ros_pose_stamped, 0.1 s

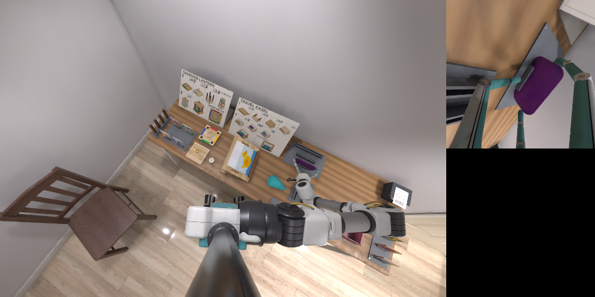R 369 -526 34, 60 -30 -74, 66 -33 67, 116, tips 0 -6 200, 81 46 199, -82 47 199. Base. Camera 28 -9 1234, 36 3 -93, 6 -100 -1
pose: {position: {x: 0.3693, y: -0.5256, z: 0.0340}, orientation: {x: 0.793, y: 0.490, z: 0.190, w: 0.307}}
gripper: {position: 0.1163}
thumb: {thumb_x: 0.0000, thumb_y: -0.0062, thumb_z: 0.1996}
index: {index_x: 0.0806, index_y: 0.0464, index_z: 0.1993}
middle: {middle_x: -0.0818, middle_y: 0.0474, middle_z: 0.1993}
base: {forward: 0.0000, left: 0.0000, turn_left: 0.000}

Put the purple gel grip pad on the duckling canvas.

gripper: {position: 0.1102}
index: {index_x: 0.0762, index_y: 0.0447, index_z: 0.1992}
middle: {middle_x: -0.0776, middle_y: 0.0452, middle_z: 0.1993}
base: {forward: -0.0001, left: 0.0000, turn_left: 0.000}
